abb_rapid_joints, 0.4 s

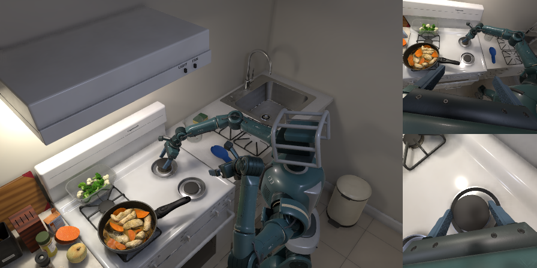R joints 97 25 -114 52 -67 44 -9, 711 -180 980, 47 28 -84, 52 -86 0, 82. L joints 128 59 -55 111 -56 95 26, 300 176 1392, 49 -55 -68, -74 -67 0, 110. Torso joints 417. Base. Camera 168 1015 2270, 20 -74 -65, -97 -25 -1
T_ROB_R: MoveAbsJ [96.6,24.6,-114.5,52.5,-66.7,44.2,-9.1], vmax, fine, tool0;
T_ROB_R: g_MoveTo 82.4;
T_ROB_L: MoveAbsJ [128.5,59.3,-55.1,111.3,-55.9,94.7,26.2], vmax, fine, tool0;
T_ROB_L: g_MoveTo 110.0;
Set_torso [417.2];
Set_base [0.0,0.0,0.0];

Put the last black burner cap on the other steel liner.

T_ROB_R: MoveAbsJ [96.6,24.5,-114.9,51.5,-67.0,44.1,-7.7], vmax, fine, tool0;
T_ROB_R: g_MoveTo 72.9;
Set_base [-0.2,0.0,0.0];
